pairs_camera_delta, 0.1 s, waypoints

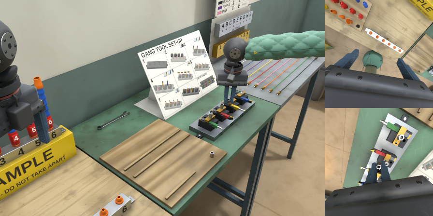R 264 -33 1149, 0 85 52, -100 -3 5, 12. L -258 86 522, 0 85 53, 39 -49 78, 110. Camera 1559, 0 -85 -53

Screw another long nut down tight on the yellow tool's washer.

R: position x=+19 y=-22 z=+37 rotation rx=+0.5 ry=-18.5 rz=-11.7 grip=-3 | L: position x=+0 y=+0 z=+0 rotation rx=+0.1 ry=+0.0 rz=+0.0
